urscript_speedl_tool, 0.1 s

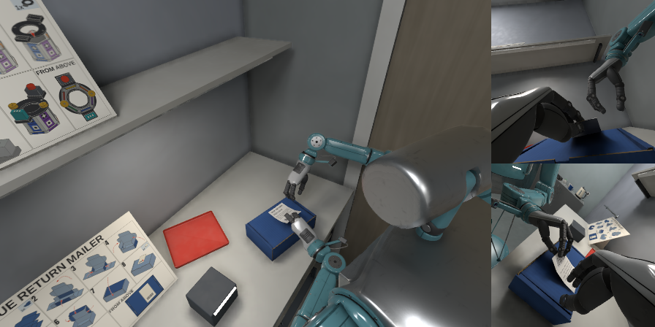R 152 749 751, -2 100 -2, -79 -3 -62, 26, tips 15 26 124, 21 67 126, 4 67 125. L 125 771 655, -24 41 88, 60 77 -20, 0, tips 18 -40 124, 25 -48 124, 4 -55 125. Base. Camera 881, -4 61 79, 100 6 0

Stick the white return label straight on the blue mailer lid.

speedl(in_tool([0.000, 0.192, 0.045, 0.00, 0.00, 0.00]), a=5) # right
rq_move(187) # right
set_thumb([0.000, 0.000, 0.000]) # right
set_index([0.000, 0.000, 0.000]) # right
set_middle([0.000, 0.000, 0.000]) # right
speedl(in_tool([-0.019, 0.045, 0.013, -0.13, -0.07, -0.04]), a=5) # left
rq_move(255) # left
set_thumb([-0.009, 0.002, -0.003]) # left
set_index([-0.002, -0.012, 0.008]) # left
set_middle([0.000, 0.000, 0.000]) # left
set_base([0.000, 0.000, 0.00])
